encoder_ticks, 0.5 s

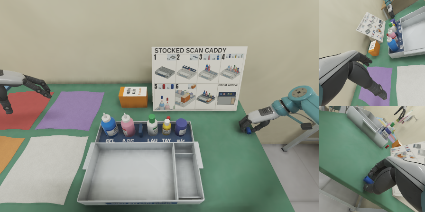R joints 50 47 -43 50 98 -82 -98, 485 -397 16, 0 0 -100, 9 100 0, 24, tips 15 26 125, 21 68 125, 5 61 125. L joints 72 82 -64 94 112 -65 -44, 458 421 228, 0 0 -100, -65 76 0, 95, tips 15 8 124, 21 -102 125, 4 -102 125. Torso joints 343. Base. Head 0 49. Camera 134 0 576, 66 0 -75, 0 -100 0
2618,2579,1557,2616,3167,1119,936,24,15,26,125,21,68,125,5,61,125,2872,2981,1322,3115,3317,1309,1551,95,15,8,124,21,-102,125,4,-102,125,343,0,0,2048,2048,2603

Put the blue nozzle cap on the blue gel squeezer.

2618,2579,1557,2616,3167,1119,936,20,15,27,125,21,68,125,4,54,125,2872,2981,1322,3115,3317,1310,1551,95,15,8,125,21,-102,125,4,-102,125,343,0,0,2048,2046,2603
